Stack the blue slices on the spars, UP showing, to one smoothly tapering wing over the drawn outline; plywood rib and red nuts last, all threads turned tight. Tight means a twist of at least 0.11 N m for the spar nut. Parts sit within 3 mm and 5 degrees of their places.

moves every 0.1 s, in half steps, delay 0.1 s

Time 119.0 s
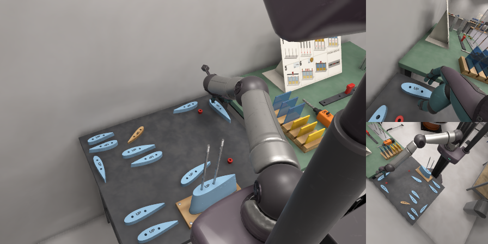C545 R553745526484594530589500545049t515514624i523579626m506579626r490540566l478539559e556650422

R501542498e502546501
R501526498
hold
hold
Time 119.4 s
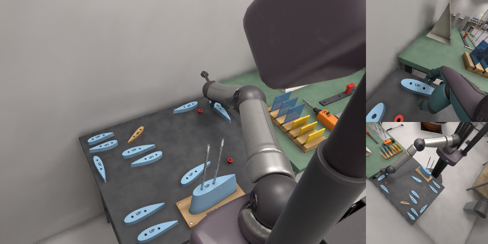C545 R553750526484594530589500545049t515514624i523579626m506579626r490540566l478539559e557655422

hold
hold
hold
R499498496
hold
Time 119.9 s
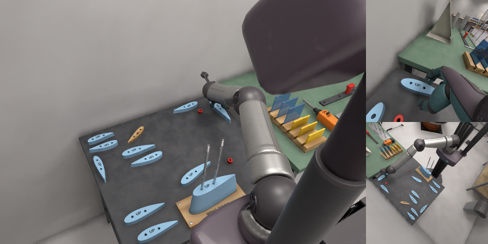C545 R553751526484594530589500545049t515514624i523579626m506579626r490540566l478539559e556655422

hold
R501498498
hold
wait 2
R489514502
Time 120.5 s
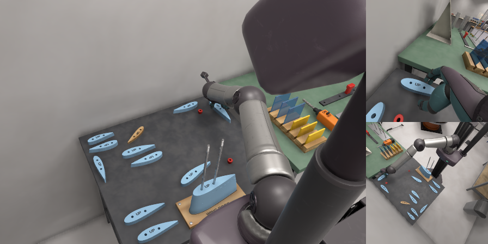C545 R553751526484594530589500545049t515514624i523579626m506579626r490540566l478539559e556655422

R477528505
R477534505
R485526501
hold
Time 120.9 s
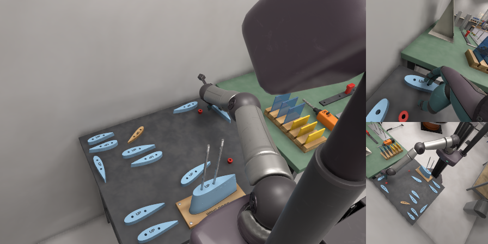C545 R550755527484594530589500545049t515514624i523579626m506579626r490540566l478539559e553663422

R495504496
R492500493
R486500491
R483500488m501500500
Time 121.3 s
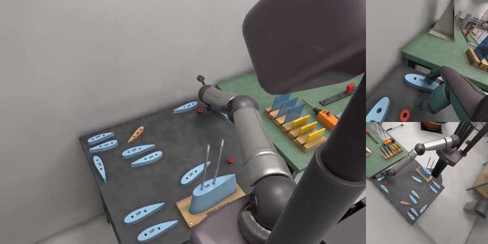C545 R549756526485594531589500545049t515514624i523579626m506579626r490540566l478539559e553663422

R483500488
R488496492500502500500
R496492494
R515484499m500500499
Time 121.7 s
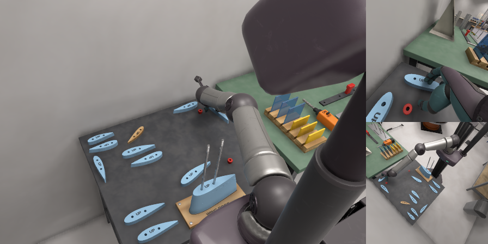C545 R547756525485594531589500545049t515514624i523579626m507579626r490540566l478539559e552662422

R533480503m499500500
R545486505
R543494504
R531500502
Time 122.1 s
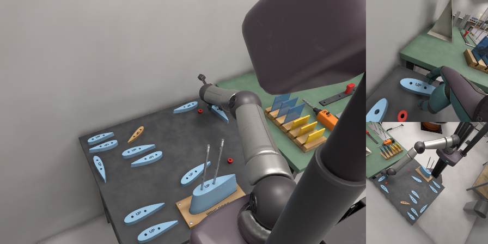C545 R553754526485594531590500544050t515514624i523579626m506579625r490540566l478539559e555660422

hold
hold
hold
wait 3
R502518501500496500500t500503500i500498500m500498500
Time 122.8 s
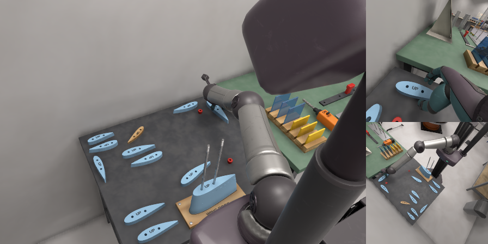C545 R555754526485594531590500544049t515514624i523579626m506579625r490540566l478539559e556660422

R504536501500494500500t501511499i500495499m500495499r500500499l500500499
R504538501t500504500i500498500m500498500r499500500l501500500
R502524501t500512498i500494499m500494498r500500498l501500498
Rt499496500i500501500m500501500r500500501l500500501
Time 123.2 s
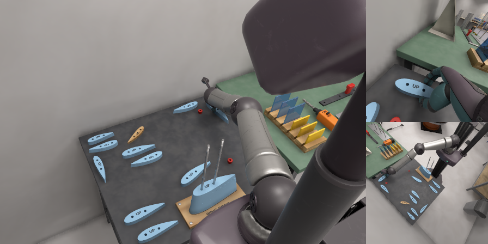C545 R555759527484594530588500547038t515522624i523575625m506575625r490540565l479539559e556666421

R499502497l500500501
Rt500493501
hold
hold
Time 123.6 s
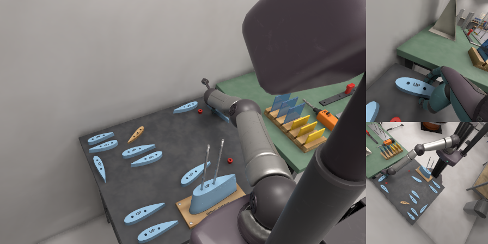C545 R555760527484594530588500547044t515517624i523576625m506576625r490540566l479539560e556667421

Rt500506500i500495500m500495500
Rt500513500i500489500m500489500
Ri500489500m500489500
Rt500501500i500498500m500499500
Rt501508498i500499499m500499499r500500499l500500499
